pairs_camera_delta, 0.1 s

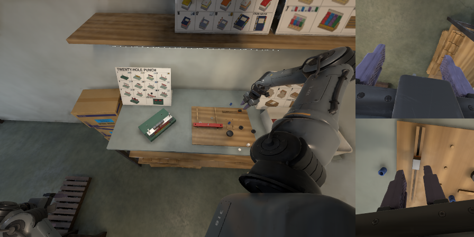R 504 -95 898, 1 44 90, 24 87 -43, 30. L -537 406 526, 0 53 85, 0 -85 53, 94. Base. Camera 812, 0 -53 -85

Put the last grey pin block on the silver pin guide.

R: position x=+1 y=-4 z=-1 rotation rx=-4.5 ry=+5.5 rz=+10.7 | L: position x=+0 y=+0 z=+0 | base forward=+0 left=+0 turn_left=+0.0
